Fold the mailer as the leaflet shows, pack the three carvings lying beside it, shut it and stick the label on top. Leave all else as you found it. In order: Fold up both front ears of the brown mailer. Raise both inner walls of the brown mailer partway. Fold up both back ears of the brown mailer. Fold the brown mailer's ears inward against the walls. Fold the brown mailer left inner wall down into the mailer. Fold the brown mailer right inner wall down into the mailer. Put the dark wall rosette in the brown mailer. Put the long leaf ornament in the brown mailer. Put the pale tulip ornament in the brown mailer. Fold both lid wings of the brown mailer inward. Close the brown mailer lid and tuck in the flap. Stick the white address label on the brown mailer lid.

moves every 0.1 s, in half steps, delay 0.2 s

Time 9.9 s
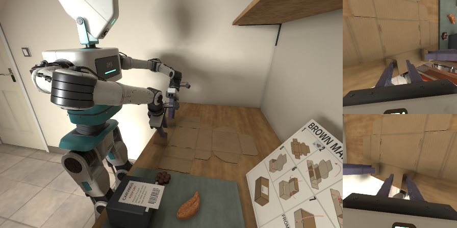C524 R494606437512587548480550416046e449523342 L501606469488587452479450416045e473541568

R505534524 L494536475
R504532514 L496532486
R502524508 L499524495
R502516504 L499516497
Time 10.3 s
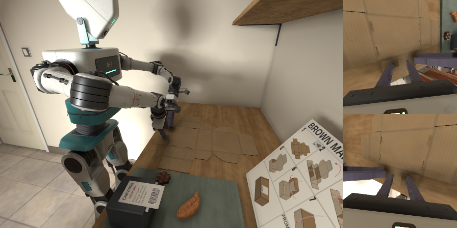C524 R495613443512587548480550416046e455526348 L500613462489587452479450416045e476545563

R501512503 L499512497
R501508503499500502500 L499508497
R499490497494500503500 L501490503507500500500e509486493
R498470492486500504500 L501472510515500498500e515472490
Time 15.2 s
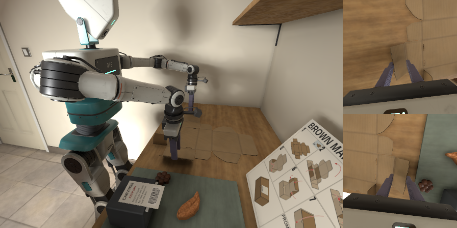C524 R508606392504599517476517404047e447517340 L534606502496598483477483404047e479535561

R500494500518500497500 L500496500481500505500
R490514462516500496500 L509516540484500504500
R486542445519500495500 L513542557484500504500
R487562448519500495500 L512560551482500503500
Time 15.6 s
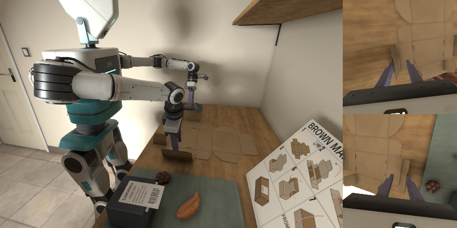C524 R509602397507596529478530407046e444518337 L533602497493595471477470407045e478534563

R493562468516500496500 L508562530484500504500
R499546490514500496500 L504548509486500504500e491550495
R503526506508500498500 L499526495490500501500e491546495
R504506516505500499500 L495508488
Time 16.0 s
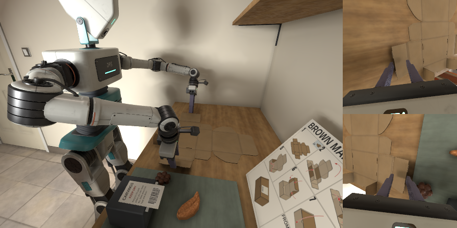C524 R506613387510591541479542412046e434527330 L536613507490591459478458412045e475541566

R503492518 L496492484
R501486514 L496484484499500502500
R504474514 L496474486
R504462516 L498464485
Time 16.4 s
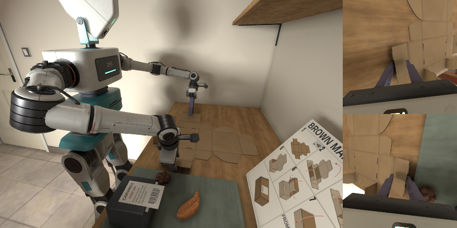C524 R507616389511588546480547414046e435530330 L535616505489589455479454414045e474546565

R506448522 L496450479
R507440527e509468505 L493438473e503492499
R507436535 L491436464e504476500
R511438541 L489438459500500500500
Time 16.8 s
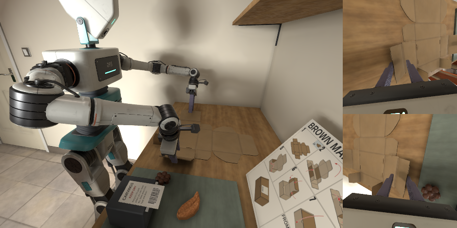C524 R508608393511588546480547414046e435527331 L534608502489588454479453414045e475544565

R511442548 L490440454
R512448551 L488448449
R511458548 L487458451
R507474535500500500500 L491474464500500500500
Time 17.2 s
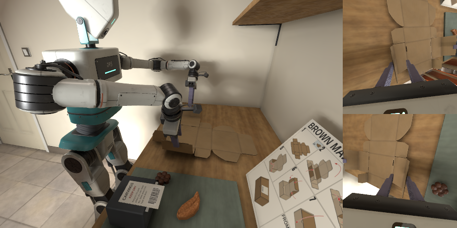C524 R510594401511588545479547414046e439520333 L532594493489589455479453414046e476539564

R496508486495500501500 L504510514505500499500
R486540438486500504500 L514542562514500496500
R481556414478500506500 L520556584522500494500
R488554418471500506500 L526554578527500493500
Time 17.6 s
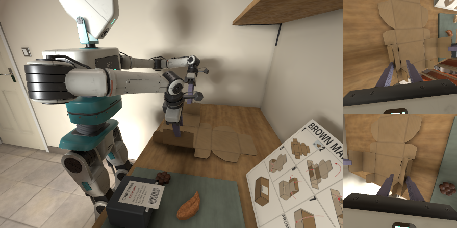C524 R511589406511589543479545413046e442517336 L531589488490589457479455413046e478538562

R528538445473500507500 L549536538527500493500e527490467
R571520470475500506500 L576518496525500494500e554486425
R590512481476500505500 L591510475524500495500e561486397
R590510486478500506500 L587512470522500494500e558484386
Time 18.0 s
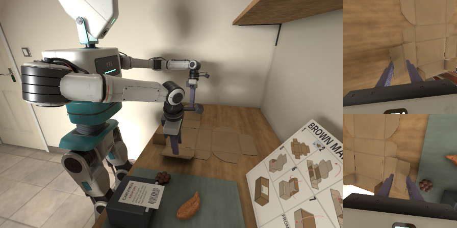C524 R511600390507596526478527406046e443518337 L538600502494596473477473407045e479538561

R577516504482500503500 L567516461520500493500
R561528527486500501500 L544524449515500495500
R538538553491500499500 L512536437509500496500
R517548570496500500500 L485548431
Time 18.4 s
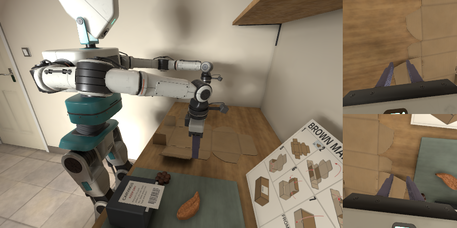C524 R529603388502599511477511403046e460519354 L555603496497599489477489403045e491535537

R505562561 L478562443
R505568543 L484568460
R502552520 L493552480
R500528507 L498528492498500499500
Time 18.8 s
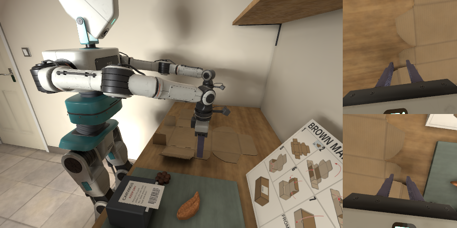C524 R535613400501600507477507403046e467526368 L555613482498600494476493403045e492540526

L500510500
hold
hold
R499502509 L495502492
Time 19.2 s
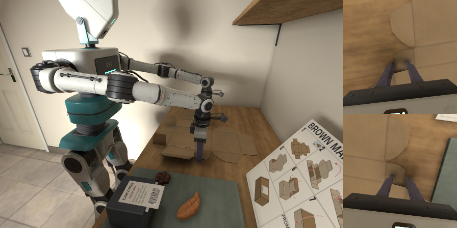C524 R535620403502600507477507403046e468530370 L554620480499600493476493403045e492544524

R499500518 L490500485
R499500521 L491500483
R501500514 L495500488
R502498508 L498498492
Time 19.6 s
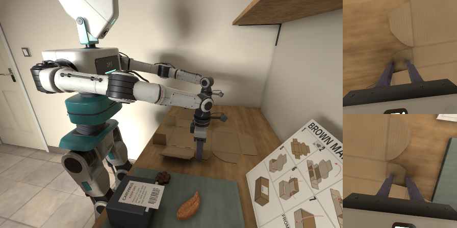C524 R535620404502600506477506403046e469530371 L553620478499600493476493403046e492544524

R500496507 L498496492
R500490507 L498488492
R502482508 L498482492
R503474511505500499500 L499476490495500501500
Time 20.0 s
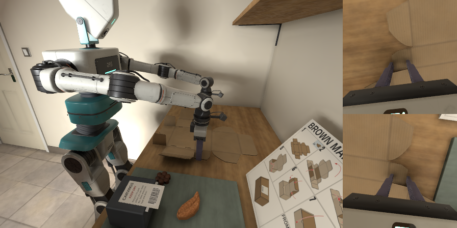C524 R535620405501600506477506403047e469530372 L552620478499600494477494403047e492544524

R502470513509500496500e495480485 L498470487492500502500e502496504
R502468515511500497500e493480484 L498466485489500503500e500484512
R503468518513500498500e495486488 L494468483487502502500
R503470518513500498500 L495470481487502502500
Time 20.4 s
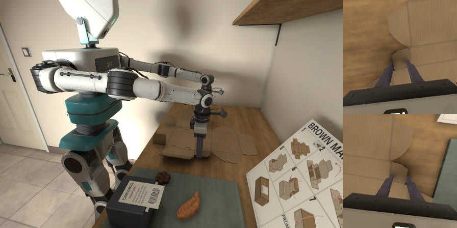C524 R535616406502600508476508403047e468527370 L552616477498600492477492403047e492543525

R502476515511500497500 L496478484488500505500
R498494496511500497500 L501494503489500503500
R494514475511500497500 L506514525489500503500
R493540468511500497500 L508538530489500503500
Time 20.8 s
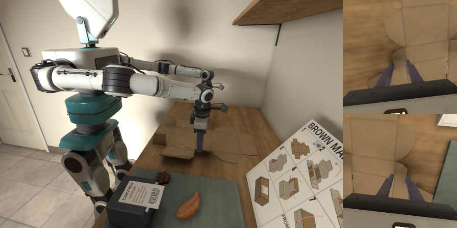C524 R536610408504599515476516404046e467524367 L552610475496599485477484404046e492540527

R496554479510500499500 L506552522492500502500
R500540493507500500500 L502540508495500501500
R501516503505500499500 L500518496495500501500
R502502508504500498500 L499502490495500501500
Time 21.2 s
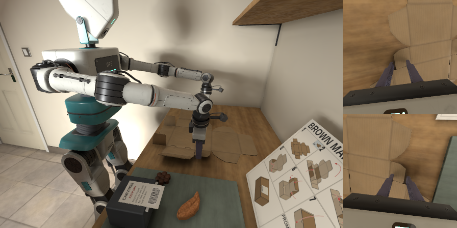C524 R534617403506597523477523406046e464529361 L553617479495597477477477406045e491544530

R502500513505500499500 L496498486495500501500
R502492515511500497500 L498492487490500501500
R502480515516500496500 L497480489485500502500
R505468512518500497500 L495468488482500503500
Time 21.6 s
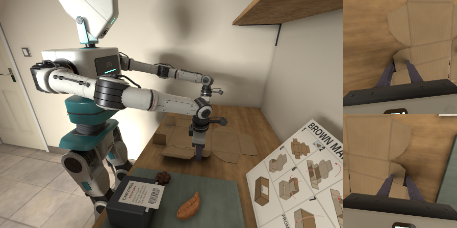C524 R535619405507596526477527407046e464531360 L553619478493596474477473407045e491546530

R504460516518500497500 L496460484481500505500
R506456525516500496500 L495456476484500504500
R508456533515500495500 L493456468486500504500
R509464540511500497500 L489464459489500503500
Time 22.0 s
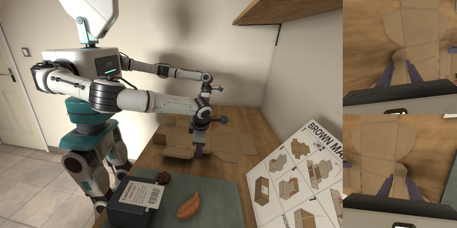C524 R535613408509592538478539411046e461531356 L552613475491592461478460411046e490546533

R510476546508500498500 L488478453491500504500
R513490549508500498500 L487492451492500502500e505500487
R513504549 L487502451495500501500e504502486
R511514548503500499500 L488512453e501508482
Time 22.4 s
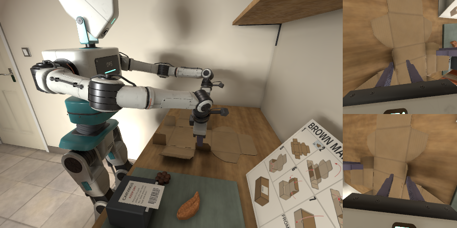C524 R537605416512588546479547414046e462530357 L550605467489588454479452415046e490545532

R510520546 L490520454e503510476
R509528540 L491528460
R508536533 L493534465
R506536525 L495536476
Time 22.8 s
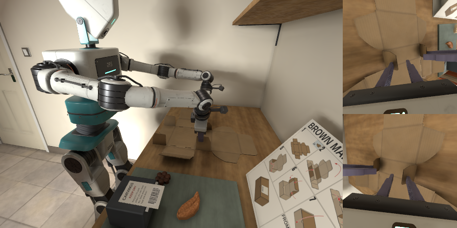C524 R540607427512587548480550416046e465533363 L547607456488587452480450416045e491546528

R504532514 L496532486
R500524507 L498524492
R501516503 L499518497
R501512503
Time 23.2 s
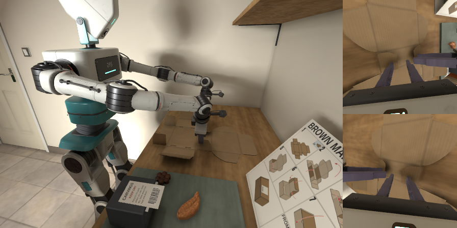C524 R541614432512587548479550416045e467537369 L546614451488587452480450416045e491549524

R501508503499500502500 L501506498
R499490497494500503500 L501490503507500500500
R499470490486500504500 L502470508515500498500
R495456474478500506500 L506456525522500494500
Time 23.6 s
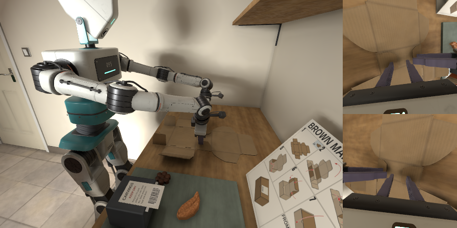C524 R541615432512587548479549415045e467537370 L546615451489587452480451416045e490550523

R489456459470500508500 L511456541528500491500
R486466445462500510500 L513466557538500490500
R485474440459500511500 L514474562543500491500
R491484460473500507500 L509484540526500495500
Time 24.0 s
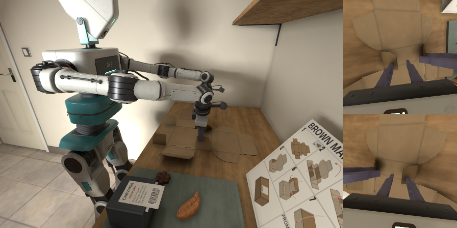C524 R540607427508594533478534409046e469528372 L547607456492594467478466409045e492543523

R498494485 L504494514510500499500
hold
hold
hold
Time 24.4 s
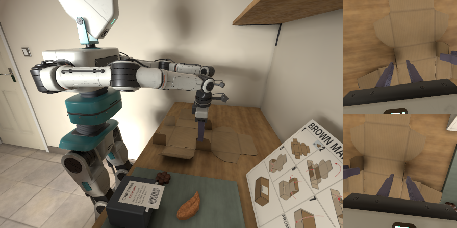C524 R538604419503599514476514404046e470522376 L549604464497599486477486404045e493537521

L500500500
R489494503498500499494 L494492499499492502504e499492509
R463476508497500498500e488458470 L479476492500472504500e502484520
R436468511494500494486 L464468486500452507511
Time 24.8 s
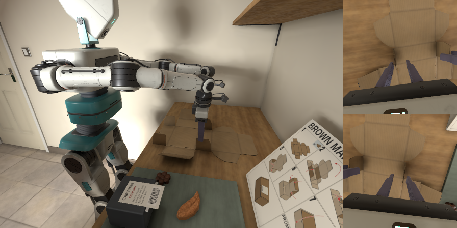C524 R538604418503599514476514404046e470522376 L549604464497599487477486404045e493537521

R414480516492500493500 L453480481501438510500
R404496517492500493492 L448494478502430513509
R401504518492500493500 L446502477502426513500
R398504519492500493492 L447502480502424513506
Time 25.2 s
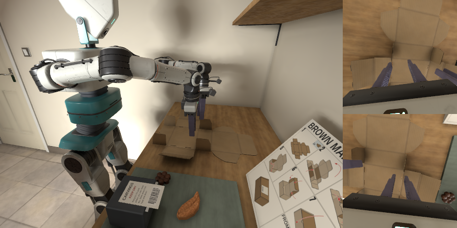C524 R525599421507599509477511403032e466512367 L542599462497599486509486401056e493535526

R398502519491500495500 L447500480500426512500e497506517
R398500519491500495493 L447500480500426512507e497502517
R401502518491500495500 L446500477502426513500e497506510
R401506518491500495493 L451510480502430513503e497508510
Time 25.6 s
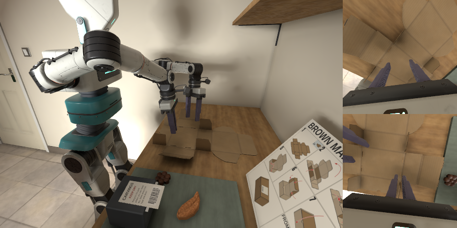C524 R504599425514599503477506403016e461503363 L530599457496599485562490422068e492537530

R403512519492502493500 L461538484501446510500
R416530516493502496500 L474566489500464507500
R443564510497500498500e528522542 L487588495500482504500
R469576505e530538536 L498592499
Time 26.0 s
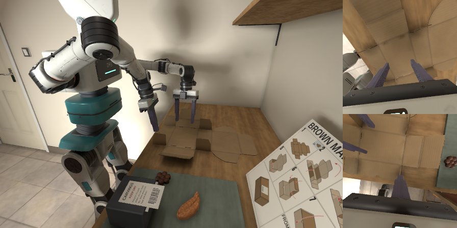C524 R482601429520598497477501403000e460496367 L520602453497599484592497461078e491539532

R486544504 L502572501
R500512500 L500542500
R514504496 L500522500
R522504494
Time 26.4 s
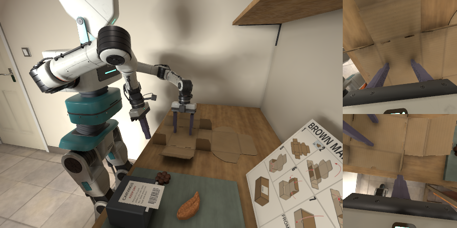C524 R474613431521598495477500403000e465501374 L518620452496599484595499468079e490548531

R522494494500500504500
R518480497501500505500
R525472496502500504500
R532470493501500505500
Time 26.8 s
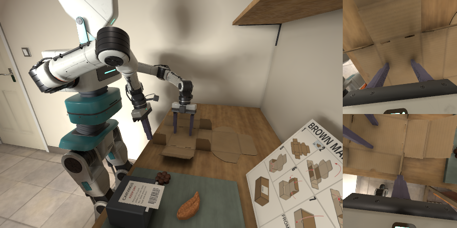C524 R476613430519598495477500403000e465502373 L518620452495599484595500468078e490548531

R536470491
R540474491500500504500
R543478491501502505500
R546482490501502505500
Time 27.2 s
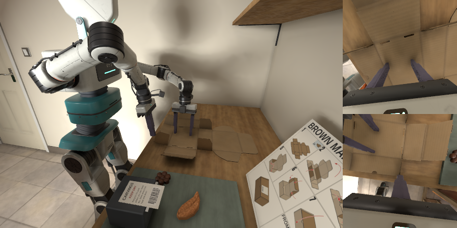C524 R481606429515599496477500403000e462499369 L519620452495599484595500469078e490548530

R548488489502500504500
R548496489501500503500
R548504486500500504500
R545512487501500505500
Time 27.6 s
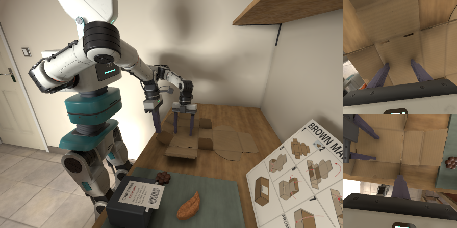C524 R488601427510600498477500403000e461500365 L519620452495599484595499469077e490548530

R543518486501500505500
R540524487500500507500
R538528487
R539520486e510514511
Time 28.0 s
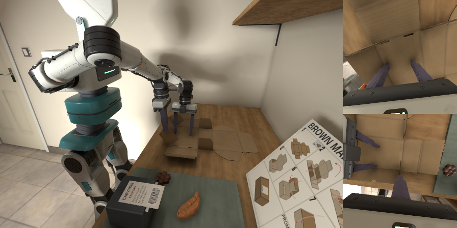C524 R497600426507600499477501403000e462502365 L519620452496599484595499468077e490548530

R541488485e504498509
R539466488
R526470495
hold
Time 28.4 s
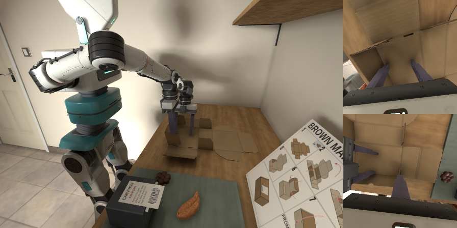C524 R506599423504600499477500403000e463504366 L519620452495599484595499468077e490548530

hold
R543504491499500495500
R587508479497500489500
R603512475497500489500
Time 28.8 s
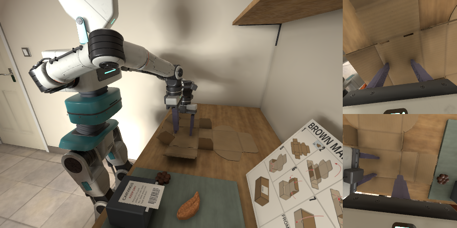C524 R509595422504600499477500403000e463503367 L519620452495599484595499468077e490548530

R602512477497500489500
R601512479496500486500
R602512477496500486500
R599518478498500487500
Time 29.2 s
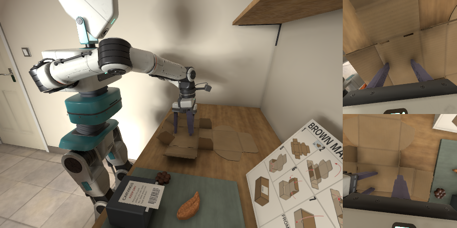C524 R529597417512599497477500403000e467509372 L519620452495599484595499468077e490548530

R591530480497500489500
R567556484498500492500
R540576491
R518556497
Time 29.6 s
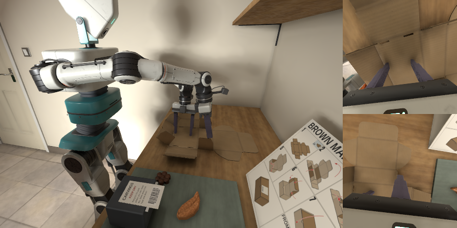C524 R549601412520598495477500403000e471519382 L519620452495599484595499468077e490548530

R504524500
R496506502
R485504505
R484494504499500497500
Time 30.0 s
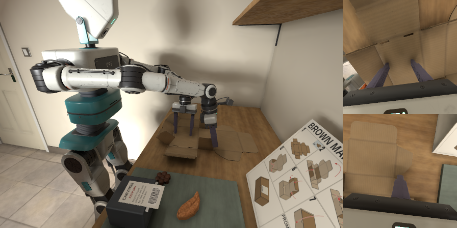C524 R554612411521598495477500403000e473528387 L519620452495599484595499468077e490548530

R486482504499500495500
R484474504500500493500
R478474506500500493500e492454474
R474474505497500494500e486452476
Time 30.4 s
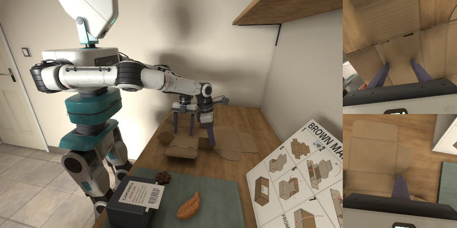C524 R551610412524597494477500403000e472523382 L519620452495599484595499468077e490548530

R472474509498500492500
R469478509498500492500
R466482510500500493500
R464488509499500495500
